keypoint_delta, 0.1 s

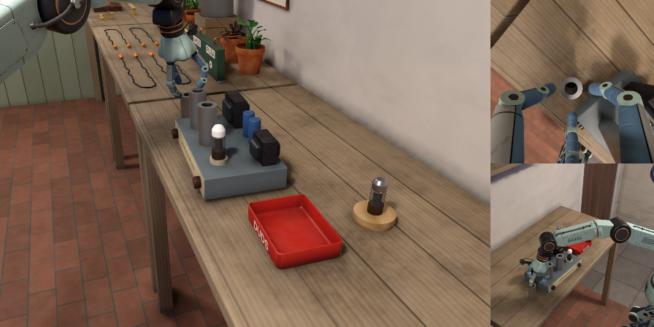R -150 379 1133, 13 96 24, 60 12 -79, 58, tips 0 -37 146, 32 19 146, -32 19 147. Base. Camera 502, 1 47 88, 100 -2 0

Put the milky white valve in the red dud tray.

R505459476505498508506501497t500500500i500500500m500500500 B500500500
